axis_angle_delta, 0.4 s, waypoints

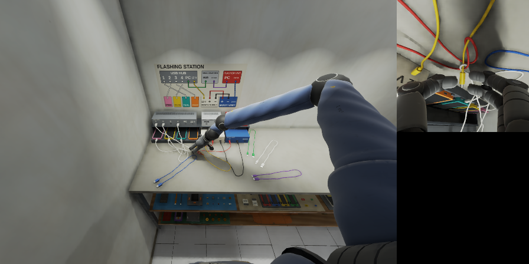R 820 -101 32, 42 35 -84, -65 76 0, 20, tips 0 -22 158, 15 21 160, -15 20 160. Base. Camera 142 -19 760, 75 -11 -65, -15 -99 0

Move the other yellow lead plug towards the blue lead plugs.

position: 0.0 0.0 0.0; rotation: 0.85 -0.49 -0.18 0.2; gripper: 1.1; thumb: 0.0 0.4 0.0; index: 0.0 -0.5 0.0; middle: 0.0 -0.5 0.0
base: 0.0 0.0 0.0
